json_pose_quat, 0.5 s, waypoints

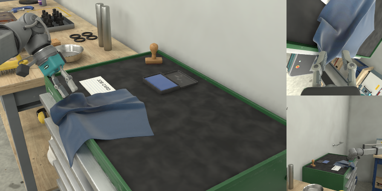R 530 -604 53, -54 -29 -79, -62 -50 61, 28. Camera -209 -405 448, 75 -44 -49, -51 -86 -1
{"arm": {"position": [0.530, -0.604, 0.053], "rotation": [0.265, 0.844, -0.427, -0.186], "gripper": 0.028}}

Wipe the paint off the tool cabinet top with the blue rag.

{"arm": {"position": [0.466, -0.633, 0.029], "rotation": [0.119, 0.972, -0.103, -0.173]}}
